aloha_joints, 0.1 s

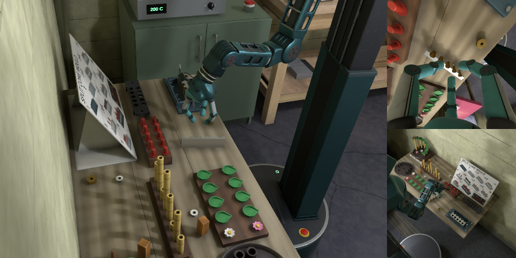R joints -25 7 99 -11 -72 -163, 437 149 924, -5 0 -100, -99 -13 5, 35, tips 0 -27 152, 22 13 152, -22 13 153. Torso joints 811. Base. Camera 672 1166 1741, -16 -75 -64, -99 16 6
[-0.430, 0.129, 1.732, -0.186, -1.248, -2.836, 0.24, 0.000, -0.027, 0.152, 0.022, 0.013, 0.152, -0.022, 0.013, 0.153, 0.811, 0.000, 0.000, 0.000]

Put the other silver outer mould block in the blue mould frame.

[-0.488, 0.117, 1.705, -0.156, -1.167, -2.890, 0.27, 0.000, -0.029, 0.152, 0.024, 0.014, 0.152, -0.024, 0.014, 0.153, 0.811, 0.000, 0.000, 0.000]
